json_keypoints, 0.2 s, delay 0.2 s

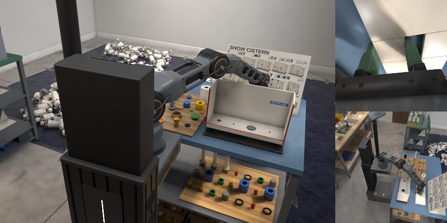R 572 -339 15, 0 0 -100, 100 -5 0, 46. Base. Camera -730 -365 701, 83 29 -48, 35 -94 3
{"arm": {"points": [572.3, -338.4, 134.6, 538.9, -337.3, 14.7, 604.8, -340.5, 14.5]}, "base": [0.0, 0.0, 0.000]}

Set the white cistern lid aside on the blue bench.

{"arm": {"points": [572.2, -336.6, 151.2, 531.3, -335.0, 31.3, 612.2, -339.2, 31.0]}, "base": [0.1, 0.0, 0.000]}
